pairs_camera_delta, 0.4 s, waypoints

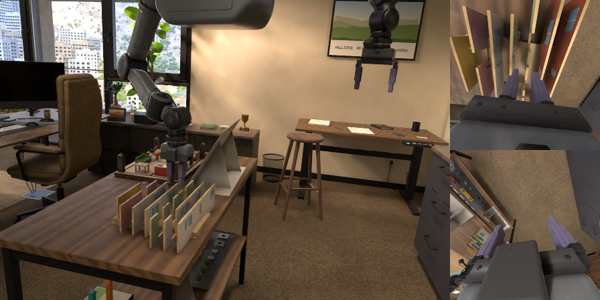R 489 -208 1154, -5 97 25, 83 18 -53, 94. L -162 100 1163, -5 97 25, 95 13 -29, 28. Base. Camera 544, 5 -97 -25

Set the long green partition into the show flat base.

R: position x=+0 y=+0 z=+0 rotation rx=+0.1 ry=+0.0 rz=+0.0 | L: position x=+0 y=+25 z=-9 rotation rx=+0.2 ry=-3.2 rz=-0.7 | base forward=+0 left=+0 turn_left=+0.0
